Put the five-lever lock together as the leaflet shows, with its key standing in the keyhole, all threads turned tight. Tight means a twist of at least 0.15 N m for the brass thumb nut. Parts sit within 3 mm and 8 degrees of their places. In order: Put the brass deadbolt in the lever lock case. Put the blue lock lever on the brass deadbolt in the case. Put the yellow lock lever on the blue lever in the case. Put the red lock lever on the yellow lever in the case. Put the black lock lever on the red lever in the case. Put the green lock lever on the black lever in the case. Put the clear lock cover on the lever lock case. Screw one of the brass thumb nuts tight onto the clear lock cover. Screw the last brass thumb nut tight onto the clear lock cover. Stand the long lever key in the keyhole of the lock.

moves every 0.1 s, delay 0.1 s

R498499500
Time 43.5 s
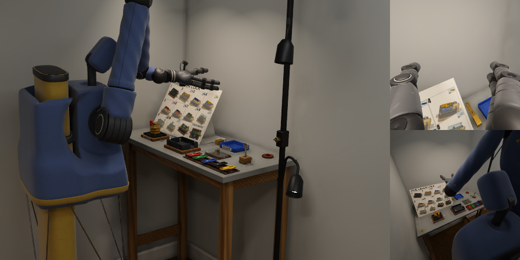C515 R519617957595508531528526408152t500408677i515590678m485590678e439517875

hold
hold
R499499501
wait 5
Rt500501500i500499500m500499500
R498497500t500509500i500491500m500491500
R498496500t500512500i500488500m500488500
Rt500511499i500489499m500489499
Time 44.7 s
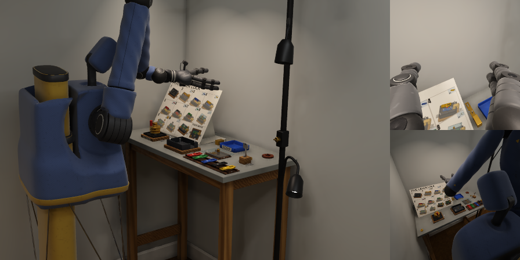C515 R519616957595508531528526408147t500414677i515584679m485584679e439517875

Rt500508499i500490499m500490499
Rt500506500i500489500m500489500
Rt500506500i500488500m500488500
Rt500506500i500488500m500488500
Rt500507500i500488500m500488500
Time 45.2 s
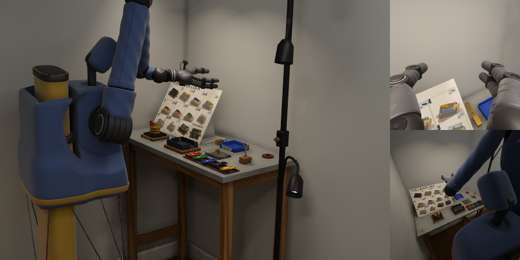C515 R519616957595508531528526408113t500428677i515564678m485564678e439517875

R498498501t500508500i500488500m500488500
R497497501t500509500i500488500m500488500
Rt500509500i500488497m500488497
Rt500509500i500488492m500488492
Rt500510500i500487486m500487486
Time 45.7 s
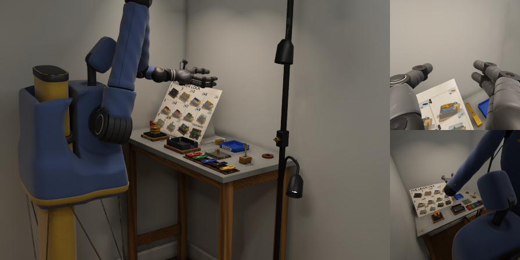C515 R519615958595508531528526408084t500440677i515547676m485547676e439517874

Rt500510500i500494491m500494491
Rt500511496i500496493m500496493 B497499500
Rt500512489i500498494m500498494 B487496500
Rt500512484 B473491500
Rt500510491i500499499m500499499 B460486500
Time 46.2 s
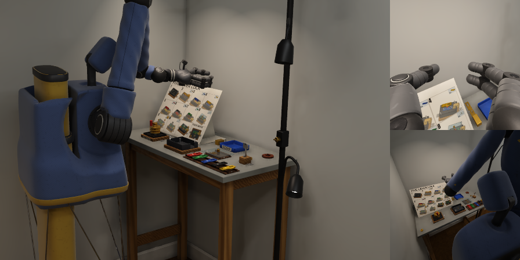C515 R517616956595508531528526407054t500458669i515535661m485535661e434517870

Rt500507501i500495498m500495498 B451483499
Rt500499502i500500499m500500499 B446482499
Rt500499495i500501500m500501500 B444482499
Rt500498495 B448483500
Rt500499496 B455485500
